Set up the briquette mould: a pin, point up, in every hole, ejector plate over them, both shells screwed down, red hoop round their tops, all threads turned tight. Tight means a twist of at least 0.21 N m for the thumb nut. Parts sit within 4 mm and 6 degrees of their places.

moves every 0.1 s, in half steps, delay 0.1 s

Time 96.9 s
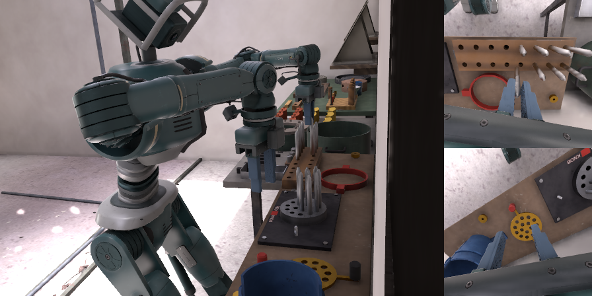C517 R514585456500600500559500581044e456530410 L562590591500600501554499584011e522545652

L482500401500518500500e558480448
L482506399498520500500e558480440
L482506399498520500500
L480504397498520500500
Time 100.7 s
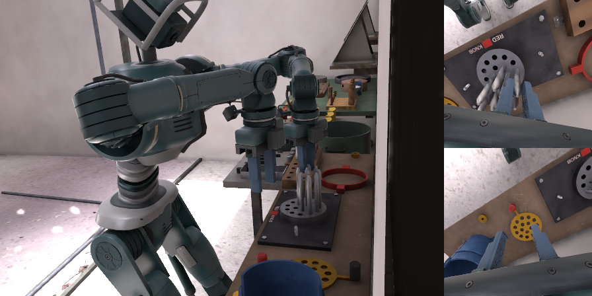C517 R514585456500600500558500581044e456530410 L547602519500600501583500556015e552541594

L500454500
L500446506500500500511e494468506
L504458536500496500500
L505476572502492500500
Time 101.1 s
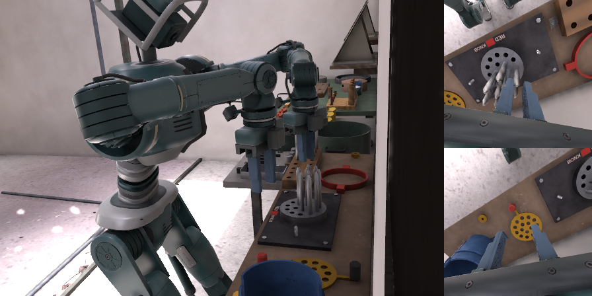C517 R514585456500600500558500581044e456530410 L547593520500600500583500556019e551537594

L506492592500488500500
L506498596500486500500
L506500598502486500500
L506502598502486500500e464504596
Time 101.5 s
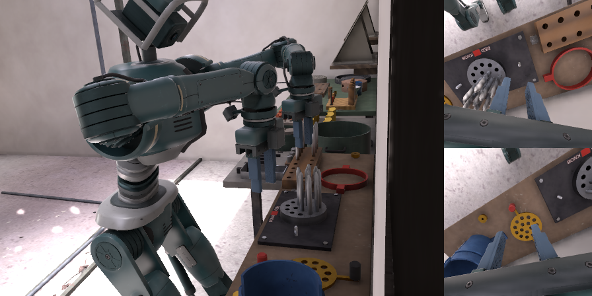C517 R514585456500600500558500581044e456530410 L549590541500600500577500564026e546537618

L506502600500484500500
L506502598500484500500
L508502598502486500500
L506502600502486502500
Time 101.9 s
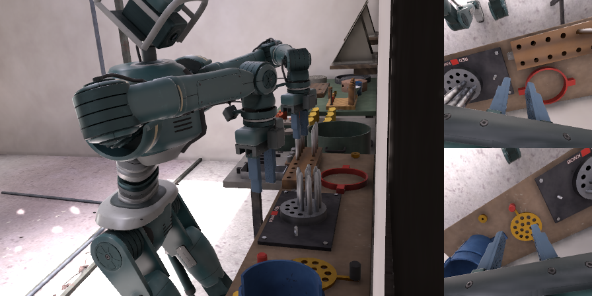C517 R514585456500600500558500581044e456530410 L550590563500600500569500572026e535540638

L506502598502484500500
L506502600502484500500
L506502598502486500500
L506504596502486500500
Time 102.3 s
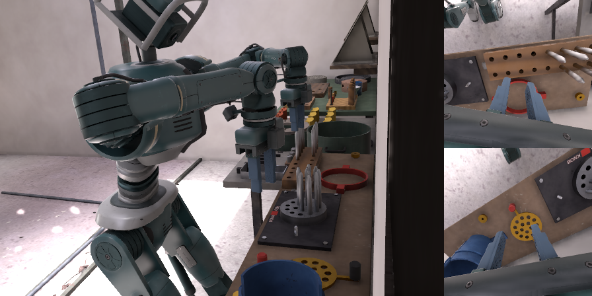C517 R514585456500600500558500581044e456530410 L552591585500600500560500580026e520546654

L506518586500488500500
L505534572500490500500
L502546542
L501548512
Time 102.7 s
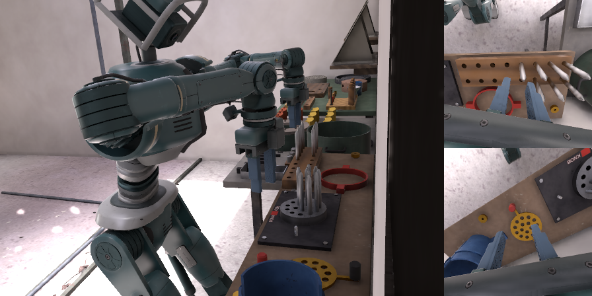C517 R514585456500600500558500581044e456530410 L553596602500600500553500585026e507550661

L500540500
L500528498
L500514500
hold
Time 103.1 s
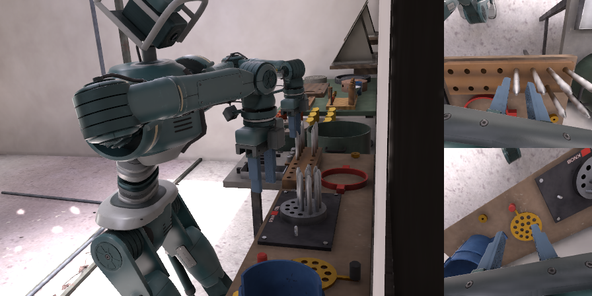C517 R514585456500600500559500581044e456530410 L553604602500600500553500585026e507551662

hold
L500500498500500500474
hold
L500500500
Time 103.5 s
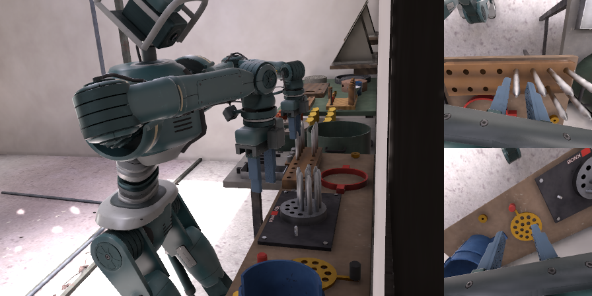C517 R514585456500600500558500581044e456530410 L553604602500600500553500585016e507551662

hold
hold
hold
L500484500
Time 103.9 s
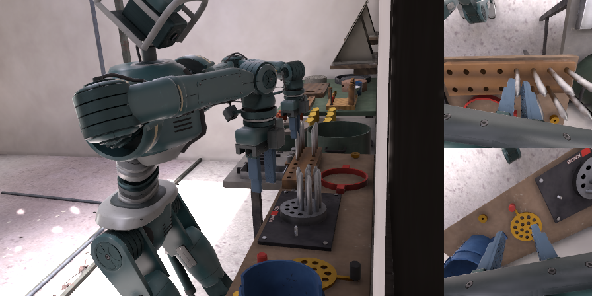C517 R514585456500600500558500581044e456530410 L553604602500600500553500585011e507551662

L500466500
L502448500
L502440494
L502450462500504500500
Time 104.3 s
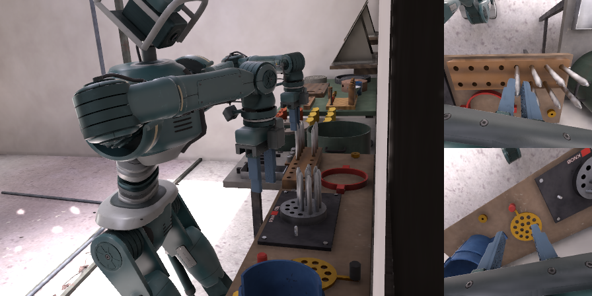C517 R514585456500600500558500581044e456530410 L553596602500600500553500585011e508550661

L503468428500510500500e559472466
L506486408500516500500e574466451
L506498398500518500500e578472443
L500506394500518500500e577476433
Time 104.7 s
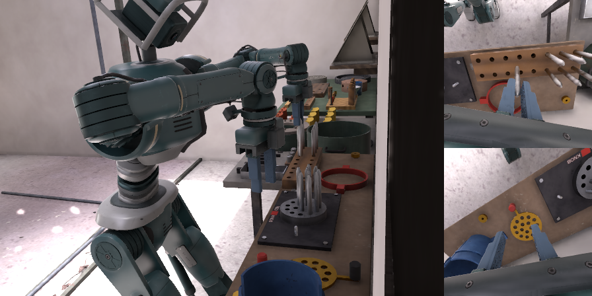C517 R514585456500600500558500581044e456530410 L554590586500600501561499579011e519545654

L496506394498518500500e571478427
L492506396498518500500e565480421
L488506396498518500500
L482504395498518500500
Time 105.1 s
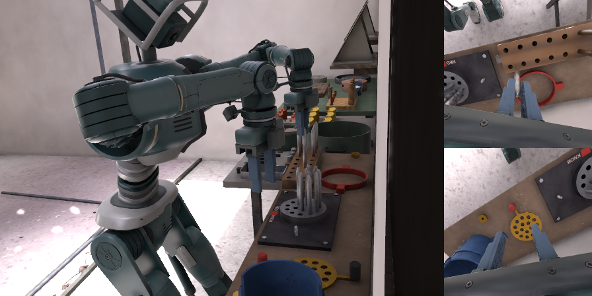C517 R514585456500600500558500581044e456530410 L552592560500600501572499569011e539539633

L478504397500518500500
L476506399500518500500
L476506399498516500500e532490405
L474508403498512500500e524492405
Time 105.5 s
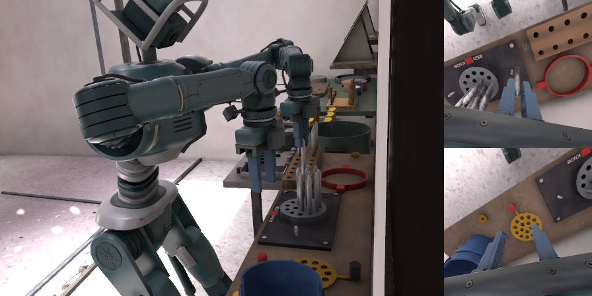C517 R514585456500600500558500581044e456530410 L547593540500600501580499560011e547538617

L474510411498508500500e516496409
L479510433
L486508459
L493504480
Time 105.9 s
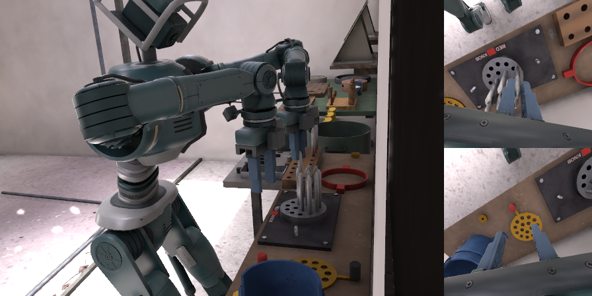C517 R514585456500600500558500581044e456530410 L542595522500600501583500556011e551537596

hold
hold
hold
L502500500
L502502500
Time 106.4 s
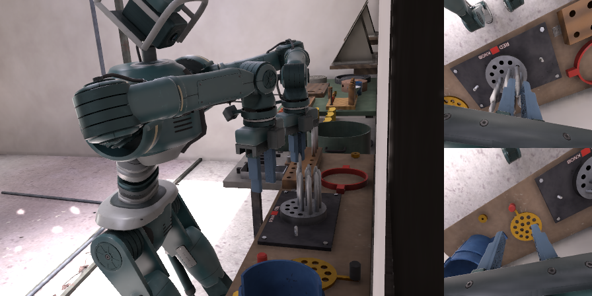C517 R514585456500600500558500581044e456530410 L542595521500600500583500556011e551537595

L502506500
L500510500
L500512500
L500510500
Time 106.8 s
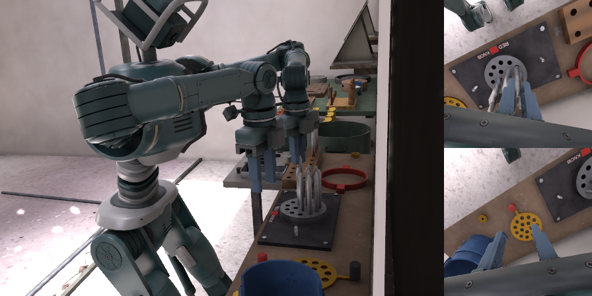C517 R514585456500600500558500581044e456530410 L542597521500600500583500556011e551538595

L500510500
L500512500
L500510500
L500510500
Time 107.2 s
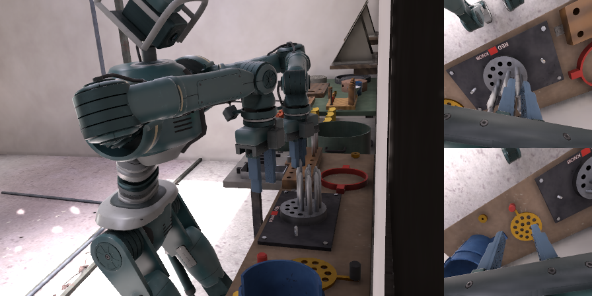C517 R514585456500600500558500581044e456530410 L542600521500600501583500556011e551540595

L500510500
L500510500
L500508500
L500506500500500498510
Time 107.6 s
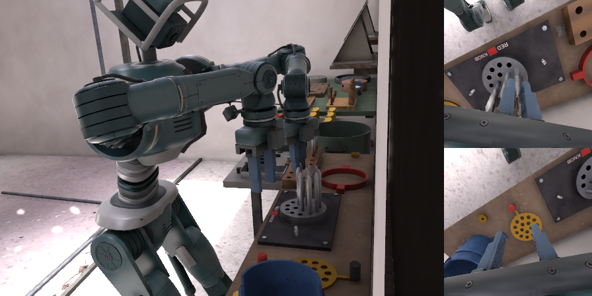C517 R514585456500600500558500581044e456530410 L542602521500600501583500556011e552541595

L500504500500500498504
L500500500500500500500
L500500502
hold
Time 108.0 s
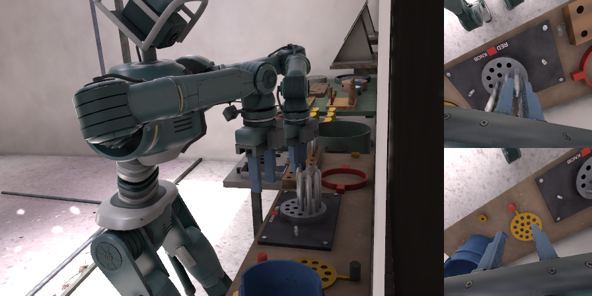C517 R514585456500600500558500581044e456530410 L542602521500600500583500556015e552541595

hold
hold
L500486500
L500470500
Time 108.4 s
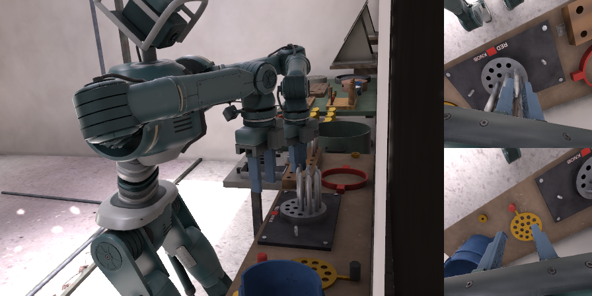C517 R514585456500600500558500581044e456530410 L542601521500600501583500556015e551540595

L500454500
L502446504500498500511
L509458530500490500500
L519476559500480500500e491486560
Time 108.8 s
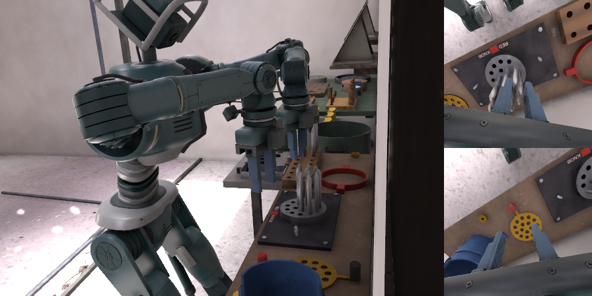C517 R514585456500600500558500581044e456530410 L543591524500600500581499559026e550536598

L521490573500470500500e487492573
L521498573500466500500e485500569
L519502569502464500500e483504567
L521502571502464500500e479504567
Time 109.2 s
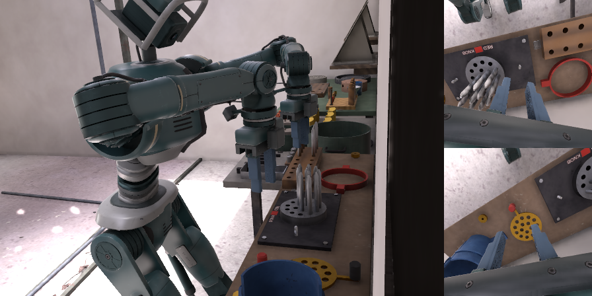C517 R514585456500600500558500581044e456530410 L547590538500600500567500575026e548535611

L521502573500464500500e475508567
L521500571500464500500e471508569
L521500571500464500500e469508561
L521500571500462500500e466510559
